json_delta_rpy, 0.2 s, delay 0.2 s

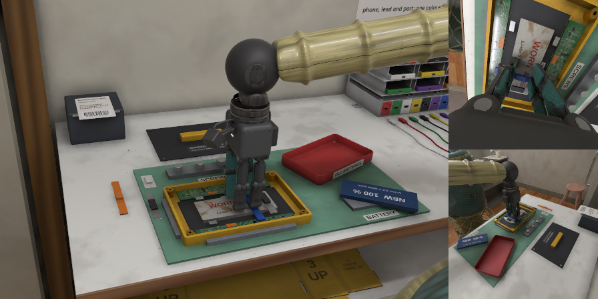R 632 -5 41, 0 1 -100, 100 1 0, 31. Camera -31 285 513, 82 -31 -47, -33 -94 5

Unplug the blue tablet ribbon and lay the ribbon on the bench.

{"arm": {"position": {"x": -0.1, "y": -0.2, "z": -0.4}}}
